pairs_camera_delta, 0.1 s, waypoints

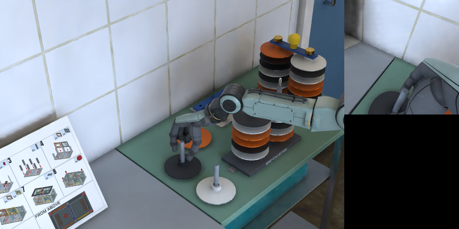R 33 115 1783, -18 90 39, -71 -40 58, 25, tips 20 25 148, 20 87 150, 8 52 89, -13 48 79. Base. Camera 1213, -3 -81 -59

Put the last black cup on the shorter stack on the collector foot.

position x=+1 y=+21 z=+15 rotation rx=-0.2 ry=+0.2 rz=+0.3 grip=-6 thumb thumb_x=-1 thumb_y=+4 thumb_z=+0 index index_x=+0 index_y=-5 index_z=+0 middle middle_x=+0 middle_y=+0 middle_z=-1 ring ring_x=+0 ring_y=+0 ring_z=+0 | base forward=+0 left=+0 turn_left=+0.0
